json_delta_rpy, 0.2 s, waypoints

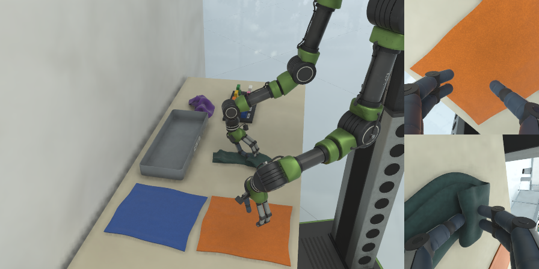R 381 -143 37, -55 50 -67, -49 45 75, 18, tips 0 -18 145, 12 17 146, -12 17 146. L 474 302 117, 0 0 -100, 41 -91 0, 52, tips 0 35 145, 12 -34 147, -12 -34 147. Base. Camera 718 1218 1080, -7 -83 -55, -99 11 -4

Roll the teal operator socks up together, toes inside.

{"right": {"position": {"x": 9.5, "y": -10.2, "z": 4.1}, "rotation": {"roll": -2.0, "pitch": -1.9, "yaw": 0.0}, "thumb": {"thumb_x": 0.0, "thumb_y": -0.1, "thumb_z": 0.0}, "index": {"index_x": 0.0, "index_y": 0.3, "index_z": -0.1}, "middle": {"middle_x": 0.0, "middle_y": 0.1, "middle_z": -0.1}}, "left": {"position": {"x": -0.1, "y": 0.2, "z": 0.0}, "thumb": {"thumb_x": 0.0, "thumb_y": 0.6, "thumb_z": -0.1}, "index": {"index_x": 0.0, "index_y": -0.9, "index_z": -0.1}, "middle": {"middle_x": 0.0, "middle_y": 1.0, "middle_z": 0.0}}}
